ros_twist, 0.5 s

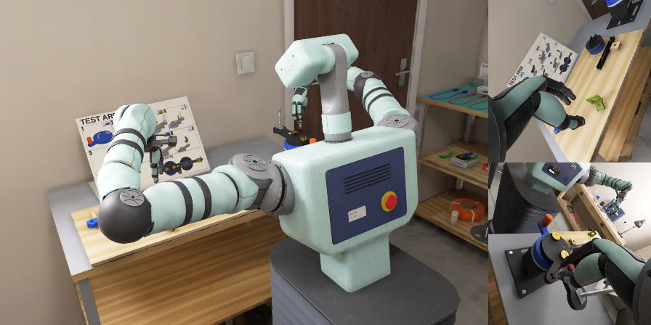R 572 -264 189, -4 2 -100, -48 87 4, 4, tips 13 30 104, 20 48 106, 5 46 105. L 341 359 229, 0 0 -100, -91 42 0, 32, tips 12 -17 105, 20 -62 106, 6 -62 105. Base. Camera -638 628 692, 80 -43 -41, -49 -87 -5

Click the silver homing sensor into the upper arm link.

right_twist: {linear: {x: 0.001, y: 0.001, z: -0.007}, angular: {x: 0.02, y: 0.02, z: 0.00}}
right_gripper: {position: 0.000}
right_thumb: {thumb_x: 0.000, thumb_y: 0.002, thumb_z: 0.000}
right_index: {index_x: -0.001, index_y: -0.001, index_z: -0.003}
right_middle: {middle_x: 0.000, middle_y: 0.000, middle_z: 0.000}
left_twist: {linear: {x: 0.000, y: 0.000, z: 0.000}, angular: {x: 0.00, y: 0.00, z: 0.00}}
left_gripper: {position: 0.033}
left_thumb: {thumb_x: 0.000, thumb_y: 0.000, thumb_z: 0.000}
left_index: {index_x: 0.000, index_y: 0.000, index_z: 0.000}
left_middle: {middle_x: 0.000, middle_y: 0.000, middle_z: 0.000}
cmd_vel: {linear: {x: 0.000, y: 0.000}, angular: {z: 0.000}}
